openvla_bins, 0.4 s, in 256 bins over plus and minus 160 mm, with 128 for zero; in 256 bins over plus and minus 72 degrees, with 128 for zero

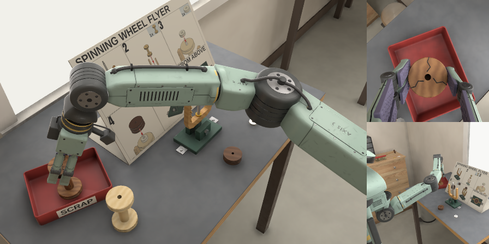R -274 99 834, -41 66 62, -10 -71 69, 56. Base. Camera 763, -1 -70 -72

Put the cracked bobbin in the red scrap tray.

128 128 128 128 128 128 162 128 128 128
